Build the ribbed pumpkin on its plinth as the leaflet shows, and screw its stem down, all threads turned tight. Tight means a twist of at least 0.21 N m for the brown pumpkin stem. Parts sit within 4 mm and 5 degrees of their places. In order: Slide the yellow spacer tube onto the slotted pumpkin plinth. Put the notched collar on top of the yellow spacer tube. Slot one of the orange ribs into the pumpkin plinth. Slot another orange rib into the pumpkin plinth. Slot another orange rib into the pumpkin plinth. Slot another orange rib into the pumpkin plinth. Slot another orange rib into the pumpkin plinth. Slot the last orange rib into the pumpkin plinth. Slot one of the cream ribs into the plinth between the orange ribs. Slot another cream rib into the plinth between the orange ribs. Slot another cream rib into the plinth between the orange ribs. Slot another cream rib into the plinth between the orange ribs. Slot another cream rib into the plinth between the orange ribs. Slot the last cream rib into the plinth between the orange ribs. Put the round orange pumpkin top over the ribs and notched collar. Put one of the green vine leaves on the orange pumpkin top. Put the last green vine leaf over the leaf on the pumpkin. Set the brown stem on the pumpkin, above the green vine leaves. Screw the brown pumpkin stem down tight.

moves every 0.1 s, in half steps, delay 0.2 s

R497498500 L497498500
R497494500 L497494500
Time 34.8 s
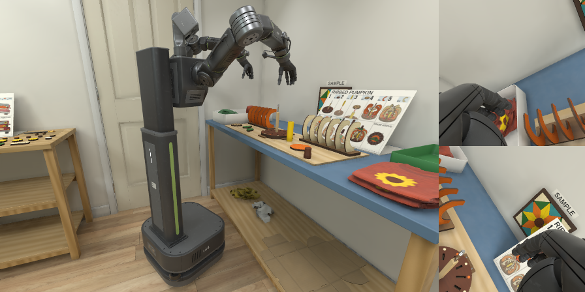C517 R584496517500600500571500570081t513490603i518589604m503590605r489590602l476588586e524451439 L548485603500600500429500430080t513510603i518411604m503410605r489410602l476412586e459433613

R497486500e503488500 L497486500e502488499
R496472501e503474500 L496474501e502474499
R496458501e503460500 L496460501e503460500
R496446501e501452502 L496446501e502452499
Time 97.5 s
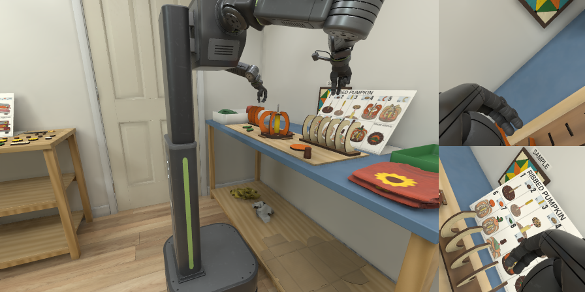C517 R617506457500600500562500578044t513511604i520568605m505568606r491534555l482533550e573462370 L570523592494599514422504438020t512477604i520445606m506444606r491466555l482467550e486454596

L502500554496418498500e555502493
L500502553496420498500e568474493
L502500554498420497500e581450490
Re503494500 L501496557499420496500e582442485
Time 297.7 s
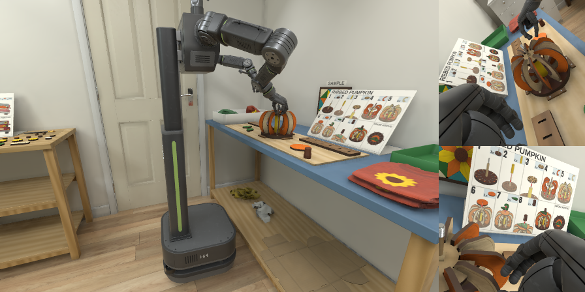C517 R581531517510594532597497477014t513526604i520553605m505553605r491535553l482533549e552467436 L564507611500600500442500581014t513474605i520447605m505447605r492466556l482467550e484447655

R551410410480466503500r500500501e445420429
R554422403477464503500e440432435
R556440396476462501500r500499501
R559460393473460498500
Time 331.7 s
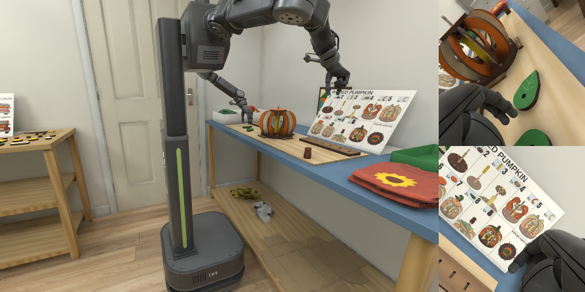C517 R616507457500600500593500536022t512515604i512563605m505537562r492533555l482533550e548449389 L547560598502600497446503584050t513490605i520427606m505428605r492466554l482467549e476473622

L497528500t500497500i500504500
L497516500i500504500m500505500
Lt500497500i500504500m500505500
Lt500497500i500504500m500505500
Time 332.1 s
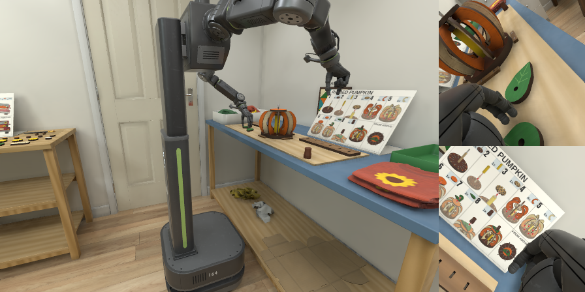C517 R616507457500600500593500536022t512515604i512563605m505537562r492533555l482533550e548449389 L547566598502600497446503584053t513493605i520427606m505428605r491466555l482467550e478477620

L499500498i500505500m500505500
Lt500497500i500505500m500505500
L499500498t500497500i500505500m500505500
Li500505500m500505500
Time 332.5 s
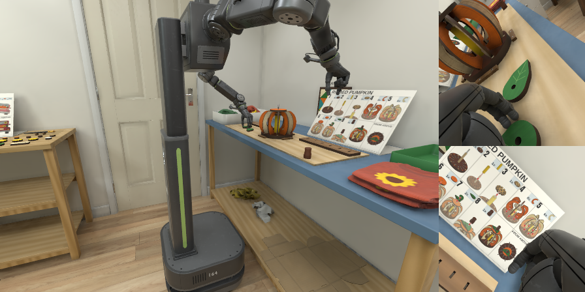C517 R616507457500600500593500536022t512515604i512563605m505537562r492533555l482533550e548449389 L547566598502600498446503584046t513492605i520432606m505434605r491466556l482467550e478478619

L499500498500500500500t500501500i500506500m500500499
Li500506500m500499500
Lt500497500i500502500m500502500
L498498501t500489499i499503499m500506499r500500498l500500499
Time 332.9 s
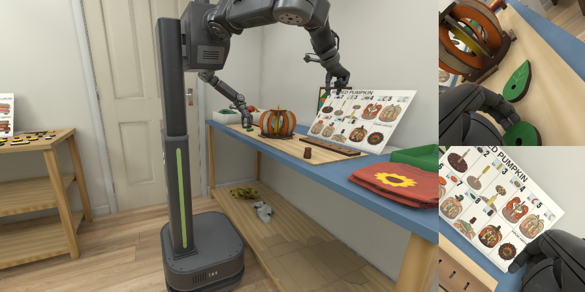C517 R616507457500600500593500536022t512515604i512563605m505537562r492533555l482533550e548449389 L547566598501600498446503584042t513493605i520438606m505438605r491466556l482467550e478478619

L498488501t501483498i499505498m500508498l501500498
L497474500t501483498i499506498m500507498r500500497
L497462500t501483498i499509498m500509498l501500498
R499498498 L497458500r500500498l500500498
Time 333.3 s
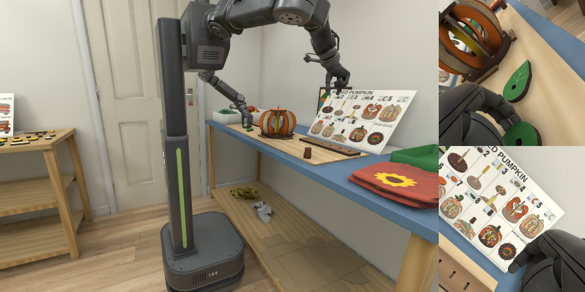C517 R616507457500600500593500536022t512515604i512563605m505537562r492533555l482533550e548449389 L547566598501600498446503584040t513491605i520438605m505438605r491466554l482467549e478477620

L497470500r500500498l500500498
Lr500500498l500500498
hold
L498498501r500500498l500499498
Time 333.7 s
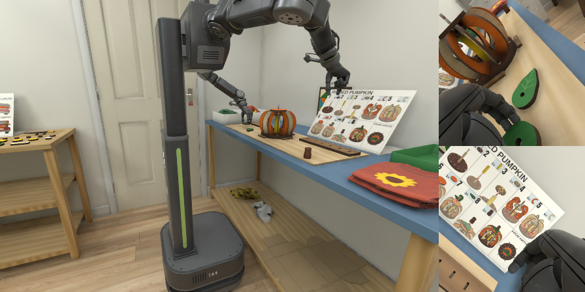C517 R616507457500600500593500536022t512515604i512563605m505537562r492533555l482533550e548449389 L547560598502600498446503584040t513491605i520439605m506439606r492467552l482467547e476474622

hold
hold
Lr500499498l500499498
L501492494500496500500
L507480487500490500500
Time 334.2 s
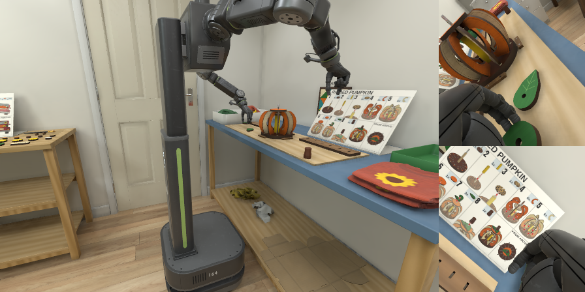C517 R616507457500600500593500536022t512515604i512563605m505537562r492533555l482533550e548449389 L547559598501600498446503584040t513491605i520439605m506439606r492467549l482466544e476473622

L518458471502476499500
L530432454502462499500
L539410439502450499500r500499499
L543398428502442499500
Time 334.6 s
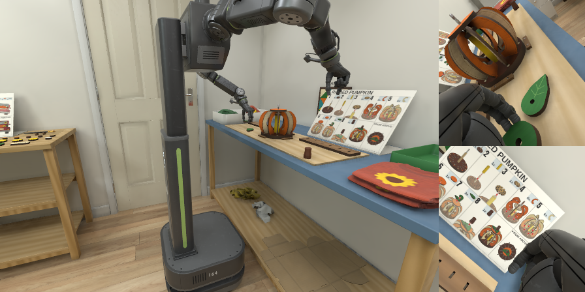C517 R616507457500600500593500536022t512515604i512563605m505537562r492533555l482533550e548449389 L549555595502600499438502578040t513491605i520439605m506439606r492466548l482465543e475471623

L545394424499438498500
L548392422499436498500
L553396421500432497500e541514491
L559404416502426496500e569528482
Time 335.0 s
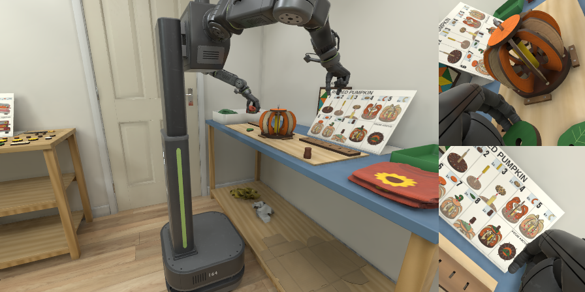C517 R616507457500600500593500536022t512515604i512563605m505537562r492533555l482533550e548449389 L557537583501600500415501553040t513491605i520439605m506439606r492465547l482465543e475464625

L564418413504422495500e599546464
L566436408502418496500e625556443
L561456409502422499500e644532434
L552476417502432499500e661454441
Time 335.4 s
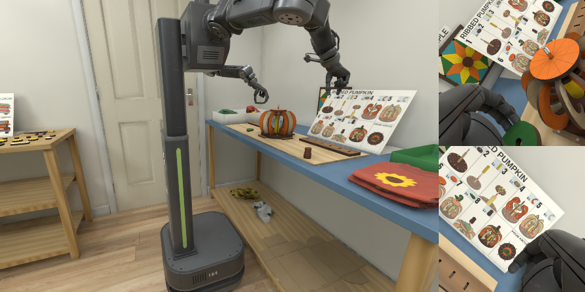C517 R616506457500600500593500536022t512515604i512563605m505537562r492533555l482533550e548449389 L567521567502600503401502511040t513491605i520439605m506439606r492465547l482465543e486468622

L543490428503442500500e672376438
L539496439503446500500e667332421
L543498441504440502500e659328379
L549496439506434501500e636356346
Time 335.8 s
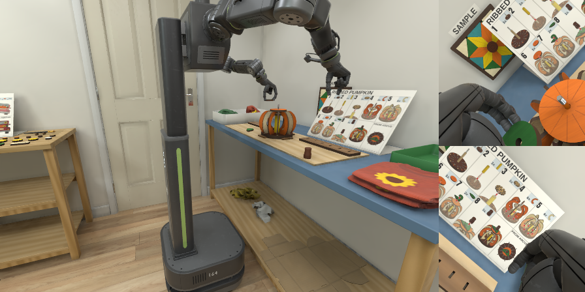C517 R616507457500600500593500536022t512515604i512563605m505537562r492533555l482533550e548449389 L576517552501600503404502471040t513491605i520439605m506439606r492465547l482465543e513464611

L542492447506442501500e596400357
L529492460504460499500e556446396
L513496477500478500500i500508499m499509497r500499500e525478445
hold
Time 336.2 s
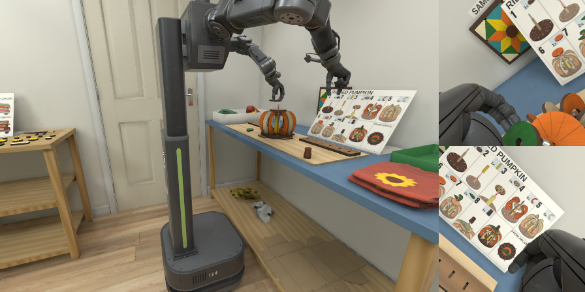C517 R616507456500600500593500536022t512515604i512563605m505537562r492533555l482533550e548449389 L585517542499600506421503439040t513491605i520439605m506439606r492465547l482465543e537439588

hold
hold
hold
L497502500500500497500
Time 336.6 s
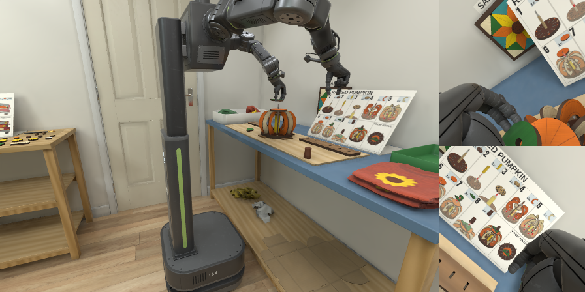C517 R616506457500600500593500536022t512515604i512563605m505537562r492533555l482533550e548449389 L586517540498600506425502434039t513491605i521439605m505439605r492464547l482465543e540435581

L497508500499500496500e502496493
L496514501498500497500e505492486
L496516501e507494482
L496518501
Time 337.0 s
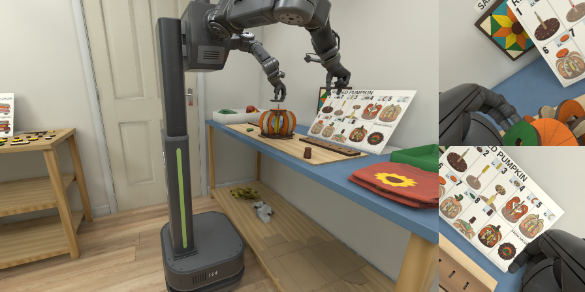C517 R616507457500600500593500536022t512515604i512563605m505537562r492533555l482533550e548449389 L586518539500600505425503434039t513491605i521439605m505439605r492464547l482465543e540436581

L497518502
L498512501
L498506501
hold
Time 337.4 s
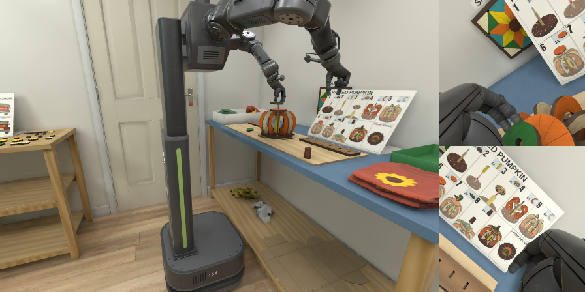C517 R616507457500600500593500536022t512515604i512563605m505537562r492533555l482533550e548449389 L586521540500600505425503434039t513491605i521439605m505439605r492464547l482465543e541435579

hold
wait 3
L495498504
hold
hold
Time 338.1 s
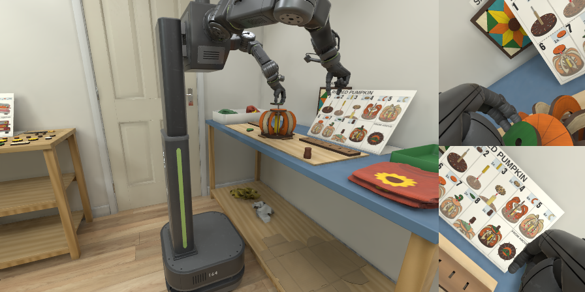C517 R616507457500600500593500536022t512515604i512563605m505537562r492533555l482533550e548449389 L586522539500600505425503434039t513491605i521439605m505439605r492464547l482465543e541436579

hold
L497510502
L497520502
L497528502499500498500
R497498502 L497528502t500487499i498506499m500507498
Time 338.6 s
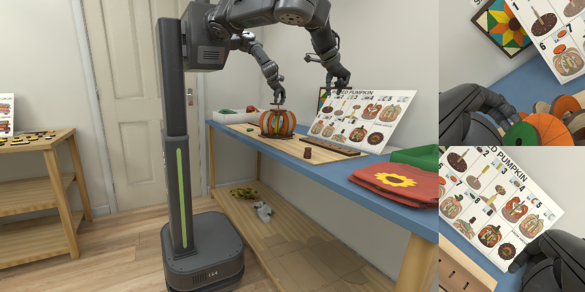C517 R616507457500600500593500536022t512515604i512563605m505537562r492533555l482533550e548449389 L586522540500600505425503434039t513491605i521439605m505439605r492464547l482465543e541436579

L498522501t500496500i499502500m500502500
L497514500t500501500i500499500m500499500
Lt500501500i501499500
Lt500501500i501498500m500498500
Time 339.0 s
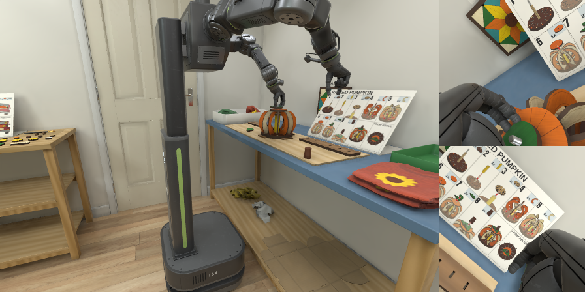C517 R616507457500600500593500536022t512515604i512563605m505537562r492533555l482533550e548449389 L585527540500600504425503434040t513492605i520439606m505439605r492464547l482465543e541440579

L493500498t500502500i500497500m500497500
L492500496t500505500i500493500m500493500r500501501l500500501
L492500496t499509500i499488500m500489500r500502503
Lt499509500r500502505l500501503
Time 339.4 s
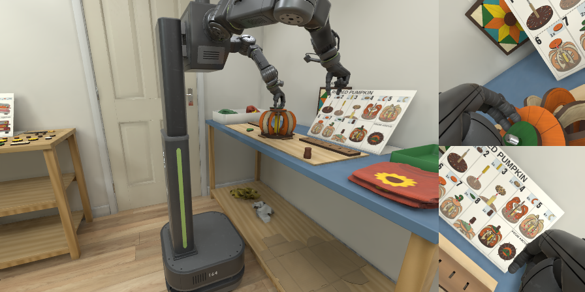C517 R616507457500600500593500536022t512515604i512563605m505537562r492533555l482533550e548449389 L585528540501600504425503434044t513494605i521437606m505437606r492464547l482465543e541441578

Lt499507499l501502505
L496496501
L496484501t500499500r500500502l500500503e500482497
L497466502t500497501m501499500r500500504l500500503
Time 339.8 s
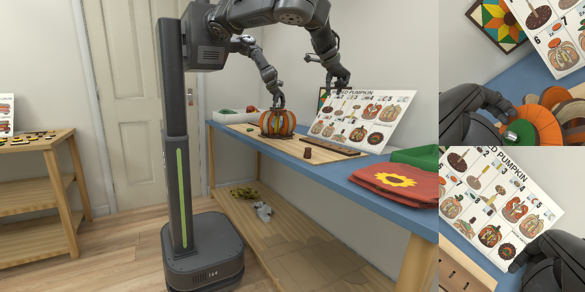C517 R616507457500600500593500536022t512515604i512563605m505537562r492533555l482533550e548449389 L585528539501600504425503434064t512502605i520425606m505426606r492466551l482466545e542441578

L494436505500508497500i500499500
L487416513499516496500t501493501i500502500m500502500r500500501l501500501
L467414536495534491500t500500499i500500499m500499500r500500501
L445430563490552487500t500498500e421432614
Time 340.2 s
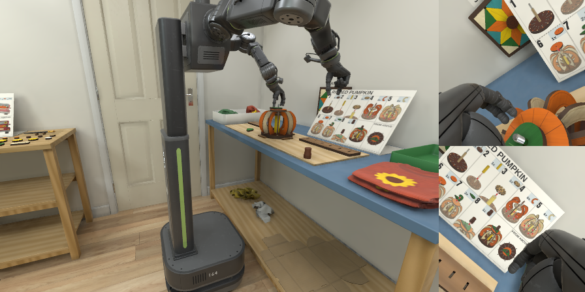C517 R616507457500600500593500536022t512515604i512563605m505537562r492533555l482533550e548449389 L584523539501600504424503435063t512501605i520425606m505425606r492466555l482467550e541436579

L424460584486566485500t500499500i500499500e386464650
L410488596485572487500t500496500i500502500m500502499r500500499e344514674
L405518596483574488500t500500499i500500501m500500499r499500500e309566671
L410544593481570489500t500499500i500502500m500502500e292590643
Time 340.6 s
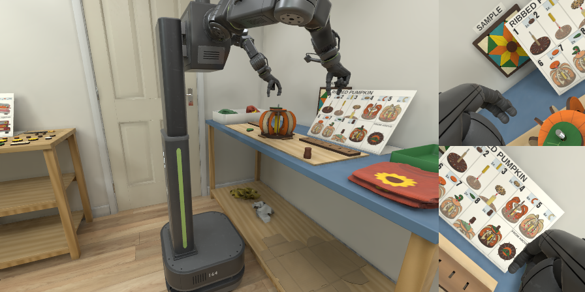C517 R616507457500600501593500536022t512515604i512563605m505537562r492533555l482533550e548449389 L577510548509600498409507458061t513498605i520425605m505425606r492466556l483467550e529425597

L423572583483562491500i500499500m500499500e316600595
Re500502500 L434596572487554493500e352598554
L447614559488544494500e402590523
L457624549489536496500r501500500
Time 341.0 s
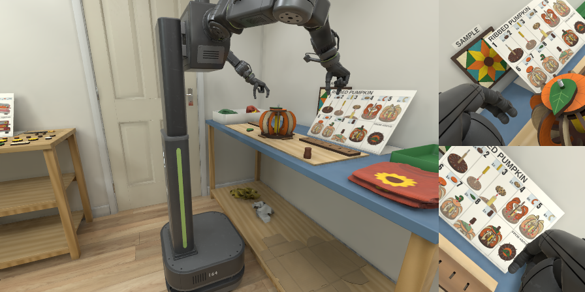C517 R616506457500600500593500536022t512515604i512563605m505537562r492533555l482533550e548449389 L563516564511598483401511498058t513497605i520426605m505426605r491467556l482467550e496438624

L463626541490530497500
L464618535492526499500
L469592529494520499500
L478564520497514500500
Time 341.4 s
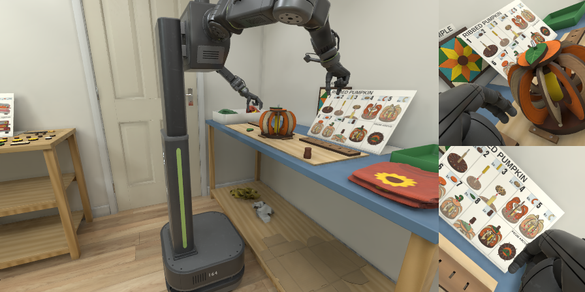C517 R616507457500600500593500536022t512515604i512563605m505537562r492533555l482533550e548449389 L556537573509596474404515522058t513496605i520425605m505425605r492467556l482467550e483453627

L487534510
hold
hold
L497500500
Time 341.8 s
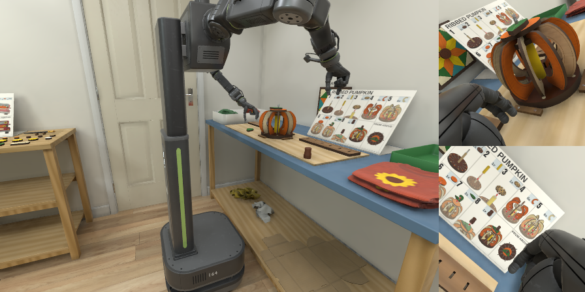C517 R616506457500600500593500536022t512515604i512563605m505537562r492533555l482533550e548449389 L552550577506595471406516531058t513496605i520425605m505425605r492467556l483467550e480462625

hold
L497500500
L500506500507504502500
L502514503516508505500
L504526505531514507500
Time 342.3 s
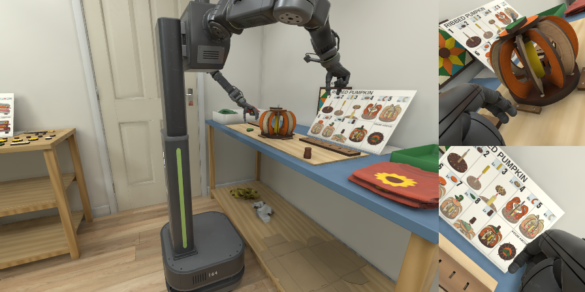C517 R616507457500600500593500536022t512515604i512563605m505537562r492533555l482533550e548449389 L551550577506595471406516531058t513496605i520425605m505425605r492467556l483467550e480462625

L505538506537516509500
L502550506531512507500
L501556504
L497556502
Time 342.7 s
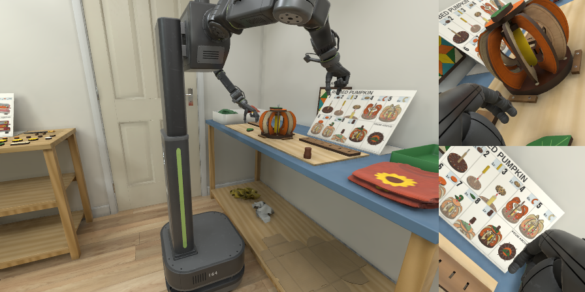C517 R616507457500600500593500536022t512515604i512563605m505537562r492533555l482533550e548449389 L552555578502599485408507539058t513496605i520425605m505425605r492467556l483467550e489459624

L497546500i500503500m500503500
L497532500t500498499i500505500m500505500
Li500505500
L497506500t500497499i500505500m500505500
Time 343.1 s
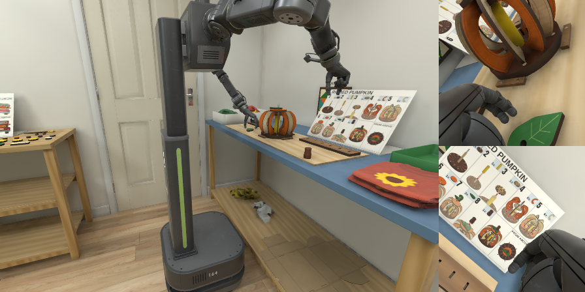C517 R616506457500600500593500536022t512515604i512563605m505537562r492533555l482533550e548449389 L552565578500600492409503542058t513496605i520426605m505426605r492467556l483467550e493465621

Lt500495500i500505500m500505500
L498502501t500493500i500505500m500505500
Li500505500m500505500
Li500505500m500505500
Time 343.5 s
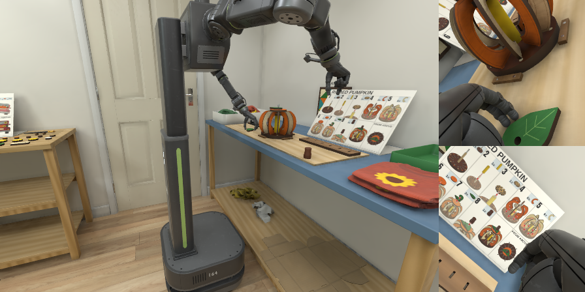C517 R616507457500600500593500536022t512515604i512563605m505537562r492533555l482533550e548449389 L552567578499600492409503542050t512495604i520432605m505432605r492467556l483467550e493467621

Li500505500
Lt500493500i500505500m500505500
Lt500498500i500501500m500505500
Li500499500
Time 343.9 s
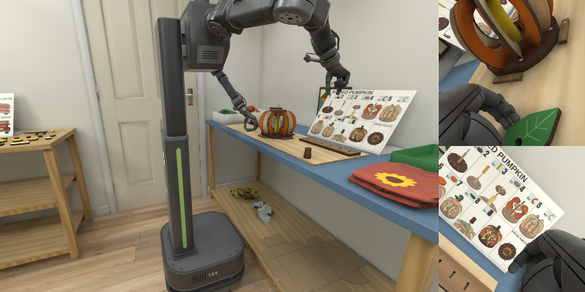C517 R616507457500600500593500536022t512515604i512563605m505537562r492533555l482533550e548449389 L552567579499600492409503542045t513494604i520438605m505436605r492467556l483467550e493467621

L497500500m500505500
L496490501m500505500
L496478501m500505500
L498462501t500493500i500503499m500501499
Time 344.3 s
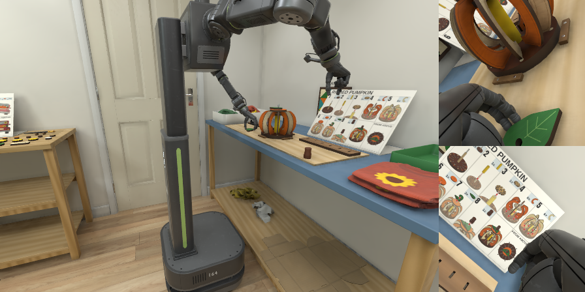C517 R616507457500600500593500536022t512515604i512563605m505537562r492533555l482533550e548449389 L553567578500600492409503542044t512494604i520437606m506437605r492467556l483467550e493467621

L497458500t501487500i499505499m500503498r500500498l500500499
L497468500t501481499i499508499m500506498l500500498
Lm499508498r500500497
Li499509498m499509497l500500498
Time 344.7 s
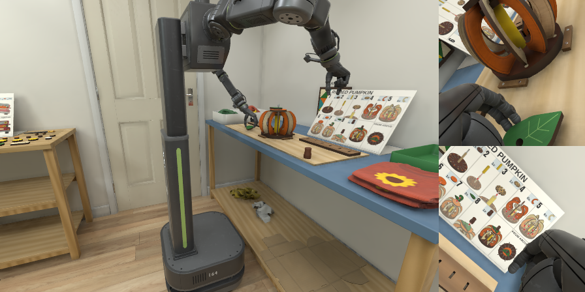C517 R616506457500600500593500536022t512515604i512563605m505537562r492533555l482533550e548449389 L552561579500600492409503542041t513492604i520438605m506438605r492467555l483467549e493462622

Lt500488499i500505499r500500498l500500498
Lm500510497r500500498
Lr500500498l500500498
Lt499487498i499504499m500509498r499500498
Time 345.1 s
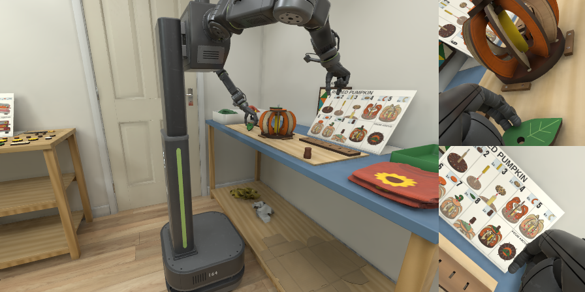C517 R616507457500600500593500536022t512515604i512563605m505537562r492533555l482533550e548449389 L552560579500600492409503542037t513490605i520441605m505438605r492467552l482467547e493461623

L499498498
L500498497r500500498l500499498
hold
hold
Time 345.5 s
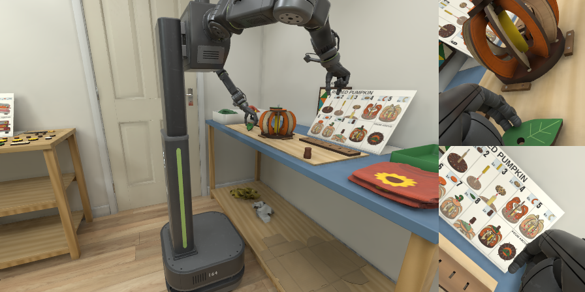C517 R616507457500600500593500536022t512515604i512563605m505537562r492533555l482533550e548449389 L552559578500600492409503542037t512490605i520442605m505438606r491467550l482467545e493461623

Lr500499499l500499499
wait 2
L502486496498500501500
L507470489496498501500r499499499
L517442479493498501500
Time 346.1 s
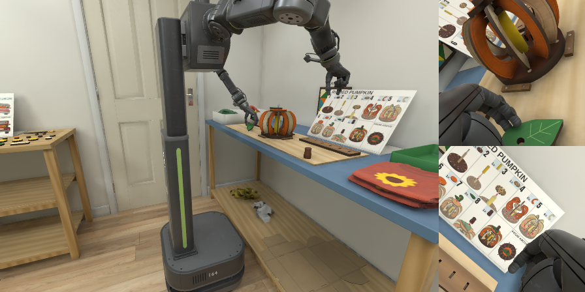C517 R616507457500600500593500536022t512515604i512563605m505537562r492533555l482533550e548449389 L553559578500600492409503542036t512489604i519442605m505438606r492466548l482465543e493461622

L527418469491496502500
L533398461488494504500
L537388459486494505500t501486498i500504499m500510497r500499500
L538382458485494504500e545396483
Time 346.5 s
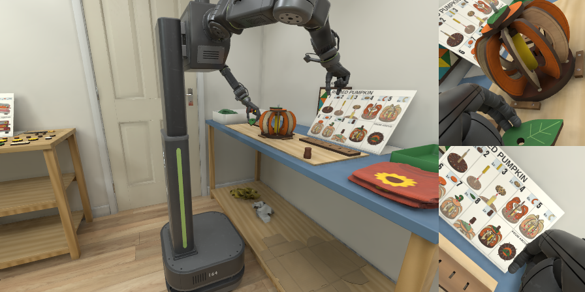C517 R616506457500600500593500536022t512515604i512563605m505537562r492533555l482533550e548449389 L556548574499599488409504540036t512489604i519442605m505438606r491465547l482465543e496454623

L540384454485494504500e541400478
L545390447484492505500e544408471
L553400438481490505500e549426462
L565422427476488506500e555454460
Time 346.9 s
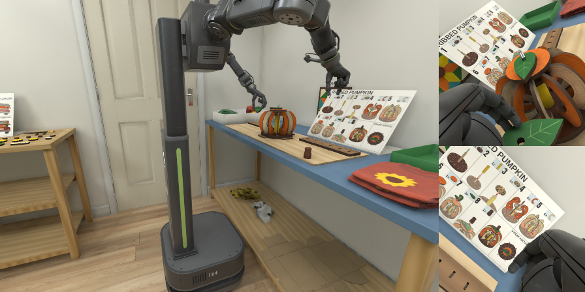C517 R616507457500600500593500536022t512515604i512563605m505537562r492533555l482533550e548449389 L563528566497598479407505536035t513489604i520442605m505439606r491464547l482465543e503437621

L573448418474488505500e562486457
L575476414472488504500
L572498416474488502500
L555508434478490502500
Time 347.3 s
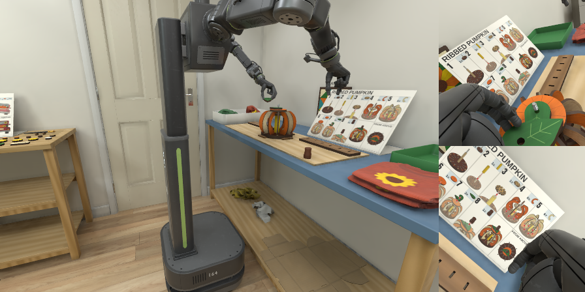C517 R616507457500600500593500536022t512515604i512563605m505537562r492533555l482533550e548449389 L575515552495594465404506528035t513488604i520442605m505439606r491464547l482465543e512427614

L537510456483492501500
L517506479
L505504494
hold
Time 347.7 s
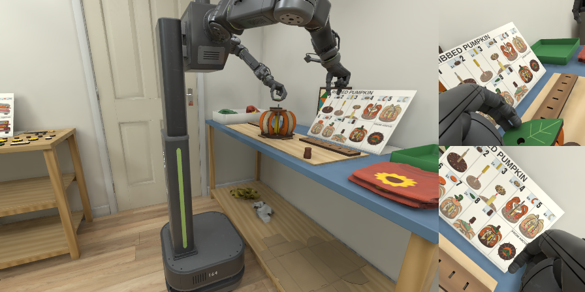C517 R616507457500600500593500536022t512515604i512563605m505537562r492533555l482533550e548449389 L585516540496589454403507522035t513488604i520442605m505439606r491464547l482465543e521434608

hold
hold
hold
Lt499487498
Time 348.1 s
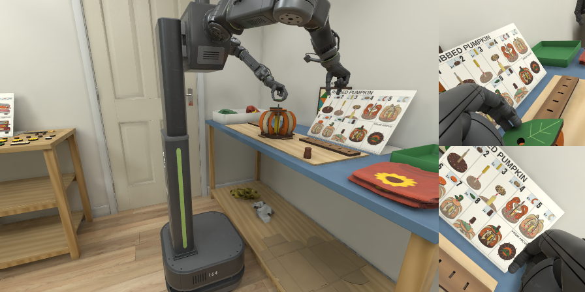C517 R616507457500600500593500536022t512515604i512563605m505537562r492533555l482533550e548449389 L586516540496588453403507522035t513488604i520443605m505439606r491464547l482465543e521436608

hold
L495498504
hold
hold
L497500500
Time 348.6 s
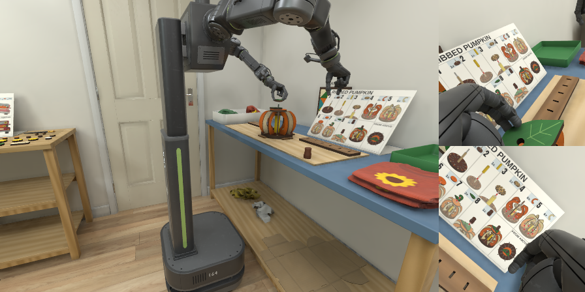C517 R616507457500600500593500536022t512515604i512563605m505537562r492533555l482533550e548449389 L585516540496588453403508522034t512488604i520443605m505439606r491464547l482465543e521436608

hold
hold
L497502500499498498500
L497508500496496498500
